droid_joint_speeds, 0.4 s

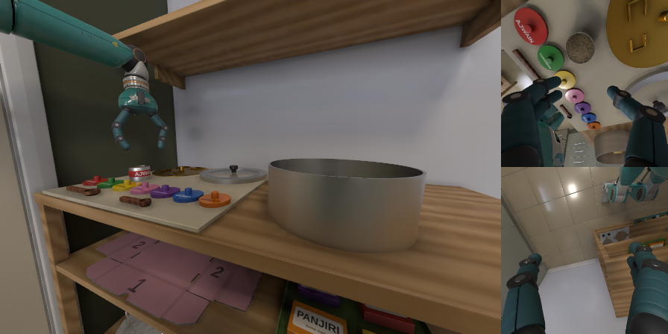R joints 128 128 -57 135 133 -111 -44, 247 -363 221, 0 1 -100, 0 100 1, 126, tips 0 -75 146, 12 74 147, -12 74 147. L joints 99 118 -74 86 -62 93 -20, 391 567 115, -4 -17 -98, 98 -22 0, 68, tips 0 43 145, 12 -42 146, -12 -42 146. Torso joints 361. Base. Head 34 9. Camera 168 52 121, 82 56 -15, 57 -83 0

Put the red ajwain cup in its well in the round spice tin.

[0.00, 0.00, 0.00, 0.00, 0.00, 0.00, 0.00, 0.00, 0.000, 0.000, 0.000, 0.000, 0.000, 0.000, 0.000, 0.000, 0.000, -0.12, -0.05, -0.11, -0.31, 0.04, -0.09, -0.23, 0.46, 0.000, 0.000, 0.000, 0.000, 0.000, 0.000, 0.000, 0.000, 0.000, 0.000, 0.000, 0.000, 0.000, 0.00, 0.00]
